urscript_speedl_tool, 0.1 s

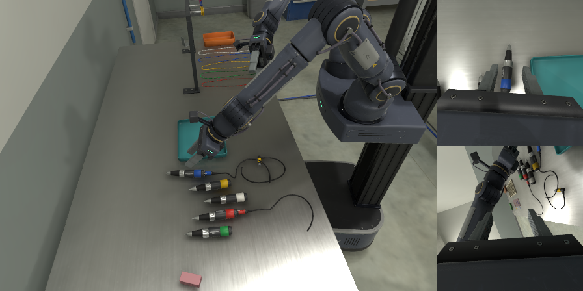R 88 496 813, -23 35 -91, 25 92 30, 64. L -119 658 631, -65 76 2, 4 0 100, 44. Camera 1592, -4 70 72, 100 5 0

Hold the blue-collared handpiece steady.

speedl(in_tool([0.000, 0.000, 0.000, 0.00, 0.00, 0.00]), a=5) # right
rq_move(23) # right
speedl(in_tool([0.000, 0.022, -0.182, 0.06, 0.00, 0.04]), a=5) # left
rq_move(60) # left
